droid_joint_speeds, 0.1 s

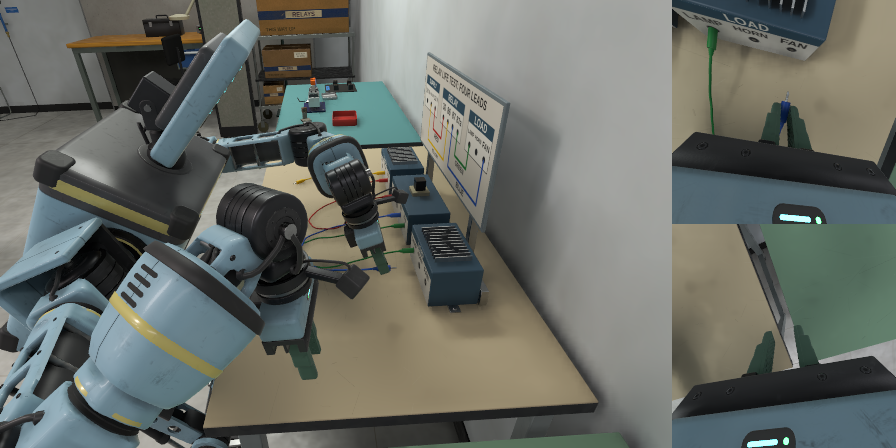R joints 144 76 -78 118 104 -110 51, 410 -391 1053, 17 -2 -99, -11 -99 0, 28. L joints 129 1 -86 81 77 -92 80, 553 -71 948, 34 0 -94, 0 -100 0, 11. Torso joints 335. Base. Camera 442 -736 1467, 2 85 -53, 100 -4 -3

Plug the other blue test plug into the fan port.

[0.00, 0.00, 0.00, 0.00, 0.00, 0.00, -0.01, 0.75, -0.04, -0.02, -0.03, -0.07, -0.04, 0.05, -0.05, 1.00, 0.000, 0.000, 0.000, 0.00]
